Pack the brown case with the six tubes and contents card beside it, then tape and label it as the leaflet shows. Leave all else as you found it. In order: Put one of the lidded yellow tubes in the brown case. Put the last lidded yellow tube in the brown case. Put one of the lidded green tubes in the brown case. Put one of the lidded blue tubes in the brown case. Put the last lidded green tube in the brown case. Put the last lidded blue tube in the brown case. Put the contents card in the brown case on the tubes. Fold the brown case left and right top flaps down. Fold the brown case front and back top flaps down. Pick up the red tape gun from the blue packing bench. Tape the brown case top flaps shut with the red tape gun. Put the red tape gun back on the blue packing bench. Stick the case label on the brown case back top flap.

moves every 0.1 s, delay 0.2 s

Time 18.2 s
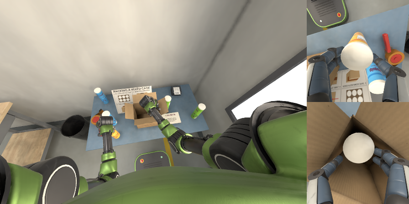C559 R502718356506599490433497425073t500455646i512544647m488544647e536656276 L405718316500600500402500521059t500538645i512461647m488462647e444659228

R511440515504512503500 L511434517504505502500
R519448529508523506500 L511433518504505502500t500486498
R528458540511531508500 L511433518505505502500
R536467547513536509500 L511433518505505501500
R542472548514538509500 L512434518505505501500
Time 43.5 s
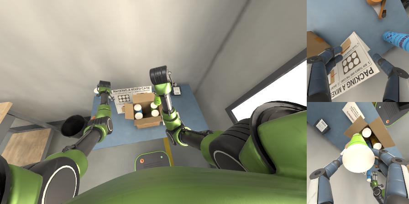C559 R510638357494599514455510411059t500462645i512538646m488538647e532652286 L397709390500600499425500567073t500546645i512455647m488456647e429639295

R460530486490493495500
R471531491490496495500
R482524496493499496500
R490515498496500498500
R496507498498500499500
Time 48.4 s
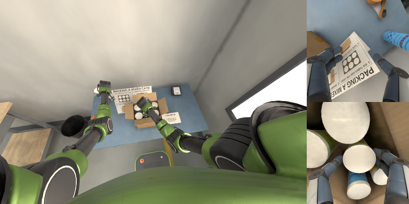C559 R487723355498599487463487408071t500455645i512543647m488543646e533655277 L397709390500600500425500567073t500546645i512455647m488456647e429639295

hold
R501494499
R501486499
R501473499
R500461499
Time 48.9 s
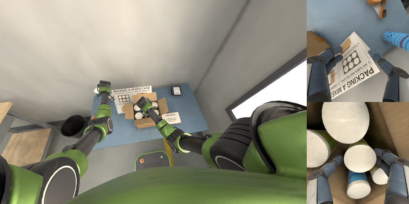C559 R487722355498599487463487408072t500454645i512544647m488544646e533655277 L397709390500600499425500567073t500546645i512455647m488456647e429639295

R502450500500501500500
R506441501500502500500
R517441503501505501500
R533448504502510503500
R549458504503514504500
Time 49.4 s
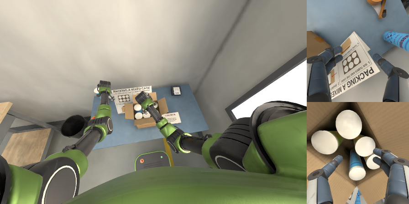C559 R488703356498599487462487409073t500454645i512544647m488544646e534655277 L397709390500600500425500567073t500546645i512455647m488456647e429639295

R559467503505517505500
R564472500505518505500
R565473497506519505500
R565473494506520504500
R564473491506520504500
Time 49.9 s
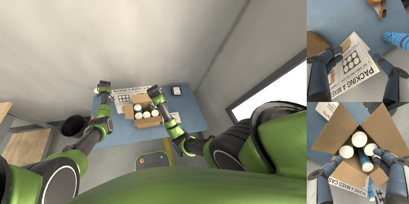C559 R509687357489599495444489418073t500454645i512544647m488544646e541657272 L397709390500600500425500567073t500546645i512455647m488456647e429639295

R563474490506520504500
R563474489507520504500
R564475490507520504500
R564475491508520503500
R565477492508520503500
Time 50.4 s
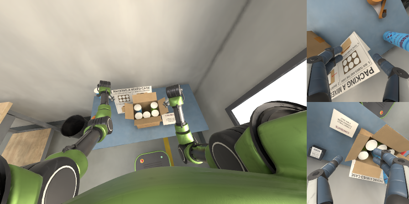C559 R536676353482598509423492437073t500454645i512544647m488544646e548659263 L397709390500600499425500567073t500546645i512455647m488456647e429639295

R565478492508520502500
R565480492508520502500
R565481491508520501500
R565481489508520501500
R564481486508520500500
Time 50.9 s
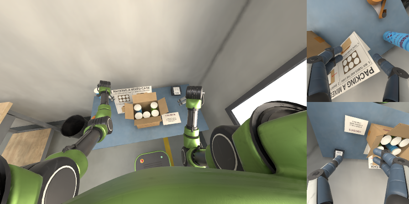C559 R563666350483595525408494461073t500454645i512544647m488544646e551660257 L397709391500600499425500567073t500546645i512455647m488456647e429639295

R559482484507518500500
R549485484506516499500
R535489487505511499500
R522493491503507499500
R511496495502504499500
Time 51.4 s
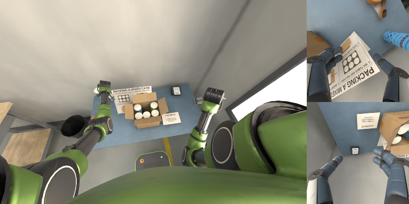C559 R587659344490592539401495486073t500454645i512544647m488544646e551660256 L397709391500600500425500567073t500546645i512455647m488456647e429639295

hold
hold
hold
hold
hold
hold
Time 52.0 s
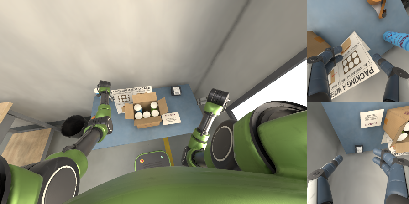C559 R591658343493591542400497491073t500454645i512544647m488544646e551660255 L397709391500600500425500567073t500546645i512455647m488456647e429639295

R499500498
hold
hold
R500499499
R500499499
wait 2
B505505500
B514514500
B524525499
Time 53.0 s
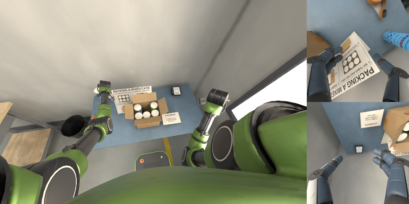C559 R591658342493591541401497491073t500454645i512544647m488544646e551660255 L397709391500600499425500567073t500546645i512455647m488456647e429639295

B533533499
B539539499
B542543500
B543544499
B541541499
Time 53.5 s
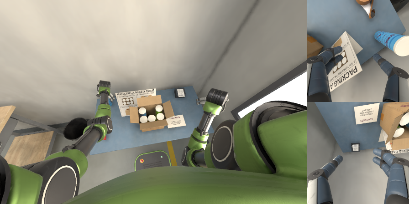C559 R590658343493591542401497490073t500454645i512544647m488544646e550660256 L396708391500600500425500567073t500546645i512455647m488456647e427639297

B536537499
B530530500
B522521500
B512511500
hold
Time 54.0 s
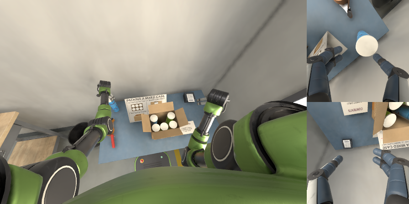C560 R591658342493591541400497491073t500454645i512544647m488544646e552660253 L398709390500600499425500567073t500546645i512455647m488456647e430640294

hold
hold
hold
hold
hold
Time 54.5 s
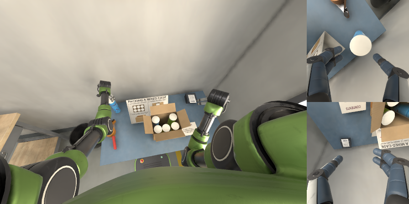C559 R591658342493591542400497491073t500454645i512544647m488544646e550660255 L397708390500600500425500567073t500546645i512455647m488456647e428640295

hold
hold
hold
hold
hold
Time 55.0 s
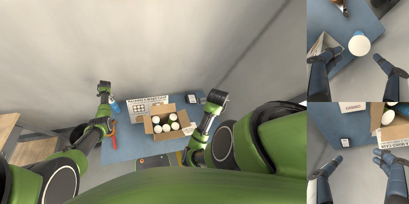C560 R591658342493591541400497491073t500454645i512544647m488544646e552660254 L397709390500600499425500567073t500546645i512455647m488456647e429639295

hold
hold
L496499498t500507500i500493500m500492500
L493498496500499500500
L493498495
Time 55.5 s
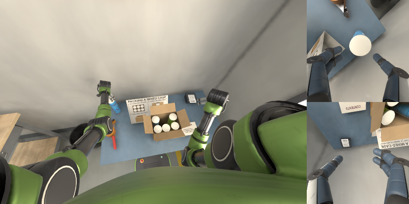C559 R591658343493591541401497491073t500454645i512544647m488544646e551660255 L397709391500600499425500567073t500546645i512455647m488456647e429639295

L495498496i500497500
hold
hold
hold
hold
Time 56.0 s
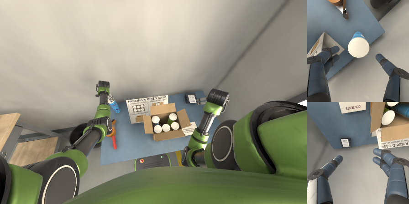C559 R591658342493591542401497491073t500454645i512544647m488544646e551660255 L395708390500600499425500566087t500553645i512448647m488448647e428640295

hold
L499499498
hold
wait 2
L499507500501500500500
L499516501
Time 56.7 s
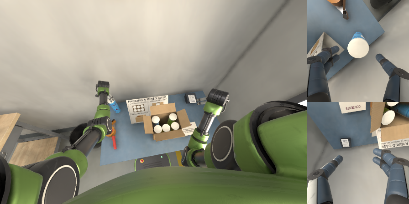C559 R591658342493591542401497491073t500454645i512544647m488544646e551660255 L395708390500600499425500566087t500553645i512448647m488448647e428639295

L499523502
L499526502
L499526501
L500525499
L500519498
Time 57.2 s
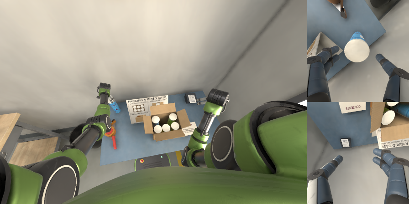C559 R591658342493591542401497491073t500454645i512544647m488544646e551660255 L394716391500600500425500566088t500553645i512448647m488448647e427637297

L500513498
L500506498
hold
hold
hold
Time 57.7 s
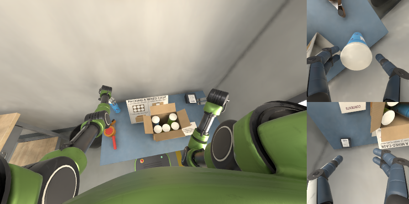C559 R591658342493591542401497491073t500454645i512544647m488544646e551660255 L394723391500600500425500566088t500553645i512448647m488448647e426634301

Lt500490501i500508500m500508500
Lt500487501i500512500m500512500
Lt500487500i500512500m500512500
Lt500491500i500511500m500511500
Lt500494499i500505500m500505500
L500499499t500485497i500511498m500512498
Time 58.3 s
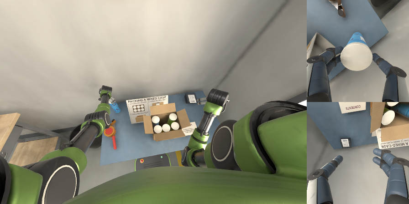C559 R591658342493591541401497491073t500454645i512544647m488544646e551660255 L394723391500600500425500566064t500540646i512459647m488459647e426634301

Lt500475494i500518497m500518497
Lt500477494m500518497
L500492499t500478495i500518497m500519497
L500480499t500481496i500517497m500518497
L503464498t500483497i500516498m500516498
L509449496501501500500t500485498i500514498m500515498
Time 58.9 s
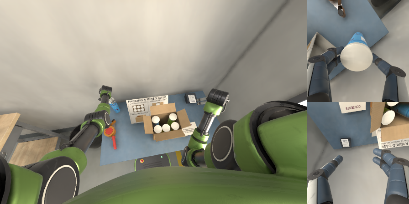C559 R591658342493591541401497491073t500454645i512544647m488544646e551660255 L394723391500600500425500566058t500536644i512461646m488461646e426634301

L517441492500503500500
L523437489500504500500t500486498i500513498m500514498
L527436488500505499500
L528436488499505499500m500513498
L528436489499505499500t500486498i500512498
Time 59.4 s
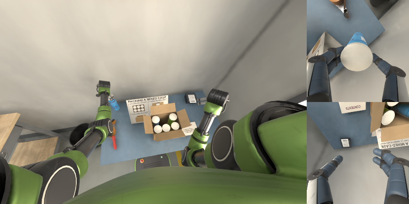C559 R591658342493591541400497491073t500454645i512544647m488544646e551660255 L398704389500600501426499568059t500537645i512462647m488461647e430642292

L528435489499504500500
L529436489499504500500
L529436488499504500500
L530436489500505500500
L533437489500505500500
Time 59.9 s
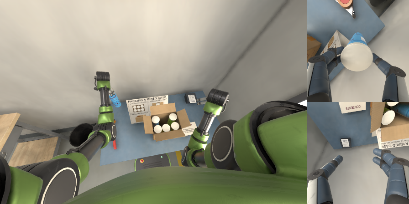C559 R591658342493591541400497491073t500454645i512544647m488544646e551660255 L410677384500600501431499572059t500537645i512462646m488461646e434645288

L538441490500505500500
L544446491500505499500
L550453491500506499500
L556460490500506499500
L561468489501506499500
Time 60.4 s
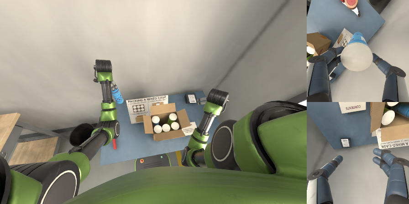C559 R591658342493591541400497491073t500454645i512544647m488544646e551660255 L424652380500600502436499577059t500537645i512462646m488461646e439643292

L565477488501506499500
L566485486502505499500
L567491484502505499500
L567495482502505499500
L566498480502505498500
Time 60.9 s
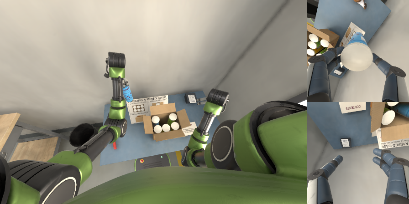C559 R591658342493591541400497491073t500454645i512544647m488544646e551660255 L450639375501600503443498582059t500537645i512462646m488461646e450641294

L565499477502506498500
L564499474502505498500
L563499470502505498500
L562499468503505497500
L560499465503506497500
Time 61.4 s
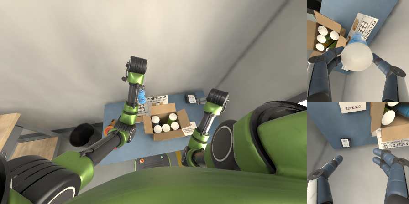C559 R591658342493591541400497491073t500454645i512544647m488544646e551660255 L478638366503600506450496586059t500537645i512462646m488461646e461642289

L558499462503506497500
L556500460502505497500
L554503460501505498500
L550511463498504500500
L546522469494503503500
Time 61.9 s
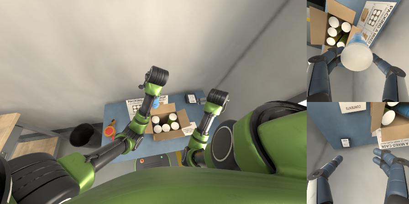C559 R591658343493591541401497491073t500454645i512544647m488544646e550660255 L503638351507599510456494590059t500537645i512462646m488461646e471645280

L538529477492502504500
L529530485491501505500
L519523491493500504500
L511515494
L505507496498500501500
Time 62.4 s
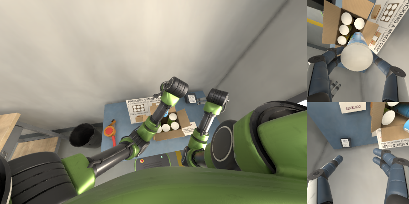C559 R590658343493591541401497491073t500454645i512544647m488544646e550660255 L522647339503600503460499592059t500537645i512462646m488461646e477645274

hold
hold
hold
hold
hold
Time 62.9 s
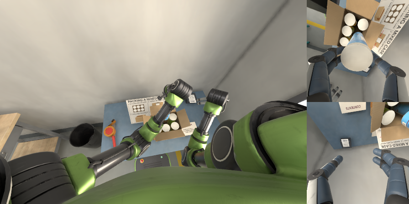C559 R590658343493591541401497491073t500454645i512544647m488544646e550660255 L525652338501600499460502592059t500537645i512462646m488461646e479644274

hold
hold
L498499499
hold
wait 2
L500506496
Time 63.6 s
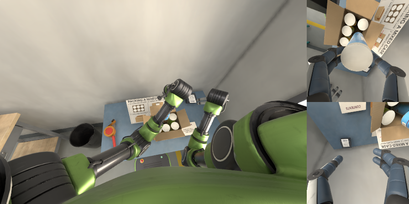C559 R590658343493591541401497491073t500454645i512544647m488544646e550660255 L525652338501600499460502592059t500537645i512462646m488461646e479644274

L501515494
L500528494
L500538496500499501500
L499548497500493501500
L499556497501487500500
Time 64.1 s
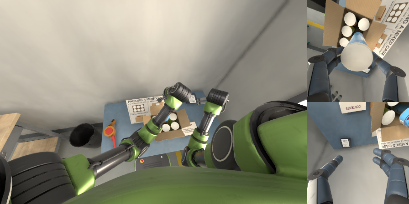C559 R590658343493591541401497491073t500454645i512544647m488544646e550660255 L525658337501600499460502592059t500537645i512462646m488461646e477646272

L499561498502481500500
L499563497502478500500
L500563498503476500500
L500563497502475500500
L500563497502475500500
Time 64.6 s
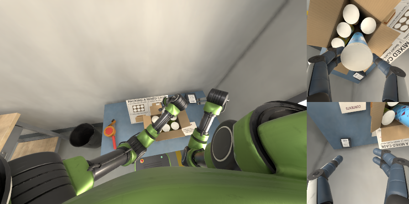C559 R591658343493591541401497491073t500454645i512544647m488544646e550660255 L525682337500600500441500580059t500537645i512462646m488461646e473649267

L499562497502476500500
L499557498502481500500
L499550498502487499500
L499541498501492499500
L499534498
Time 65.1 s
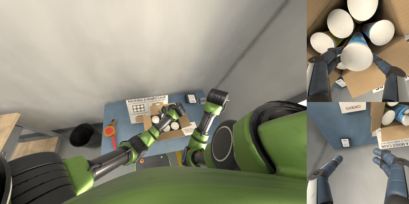C559 R590658343493591541401497491073t500454645i512544647m488544646e550660255 L525709336499600502418498557059t500537645i512462646m488461646e475648268

L499525499
L499516499
L499508499
hold
hold
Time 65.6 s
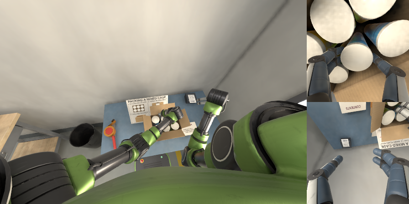C559 R590658343493591541401497491073t500454645i512544647m488544646e550660255 L525722336500600503415498552059t500537645i512462646m488461646e477647270

hold
Ri500501500m500501500
Rt500491500i500509500m500510500
Rt500472497i500526498m500525498
Rt500454488i500544490m500544490
Rt500455483i500544485m500544485
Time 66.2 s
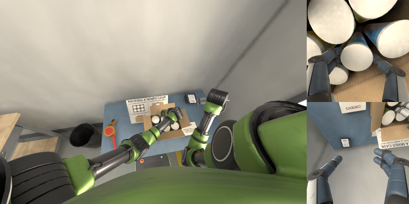C559 R590658343493591541401497491082t500450646i512549647m488549647e550660255 L525722336500600503415498552059t500537645i512462646m488461646e477647270

Ri500530486m500531486
Rt500484489i500519488m500519488
Rt500493495
hold
Rt500506503i500494503m500495503 Lt500490499i500509499m500510499
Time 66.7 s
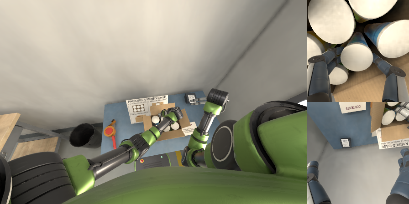C559 R590658343493591541401497491126t500401629i512599631m488599631e550660255 L525722336500600503415498552059t500537645i512462646m488461646e477647270

Rt500513509i500487508m500487508 Lt500497500i500503500m500503500
Rt500513509i500487508m500487508 Lt500501500i500499500m500499500
Rt500511508i500488508m500488508 Lt500502500i500498500m500498500
Rt500504502i500497501m500499500 Lt500503500i500497500m500497500
Rt500511506i500492504m500494503 Lt500504500i500496500m500496500
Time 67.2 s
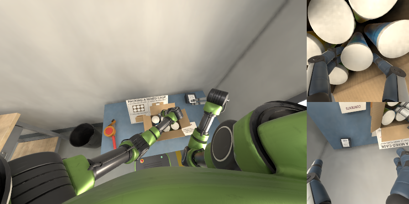C559 R590658343493591541401497491126t500410636i512589637m488589637e550660255 L525722336500600503415498552062t500539645i512460647m488460647e477647270

Rt500501500i500500501m500499500 Lt500506500i500495500m500495500
Rt500509505i500493504m500492505 Li500497500m500497500
Rt500516506i500487505m500486506 Lm500499500
Rt500497498i500499500m500502499
Rt500495499i500502500m500502500
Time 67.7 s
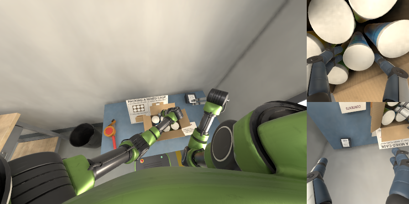C559 R590658343493591541401497491126t500419641i512582641m488582641e550660255 L525722336500600503415498552073t500546645i512456647m488455647e477647270

Rt500490496i500507498m500507498 Lt500499500
hold
hold
R499500500501501501500
R499505511506507507500 L499492499
R499510524512514514500 L499483499
